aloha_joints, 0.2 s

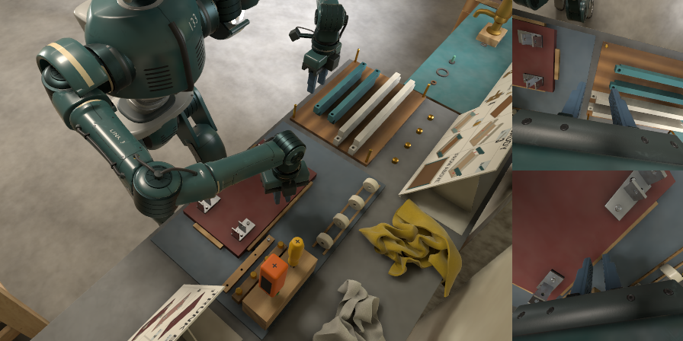R joints 83 10 -98 84 -96 79 -71, 451 21 73, 1 1 -100, 55 83 1, 18. L joints 98 82 -93 131 95 -93 50, 324 314 195, 0 -2 -100, -1 100 -2, 40. Torso joints 400. Base. Camera 754 -457 963, -37 45 -81, 75 66 2
[1.716, 1.424, -1.614, 2.286, 1.666, -1.618, 0.878, 0.36, 1.449, 0.169, -1.713, 1.471, -1.680, 1.387, -1.237, 0.16, 0.400, 0.000, 0.000, 0.000]

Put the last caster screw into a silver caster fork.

[1.717, 1.423, -1.614, 2.286, 1.665, -1.619, 0.879, 0.36, 1.450, 0.285, -1.736, 1.483, -1.678, 1.362, -1.661, 0.16, 0.400, 0.000, 0.000, 0.000]
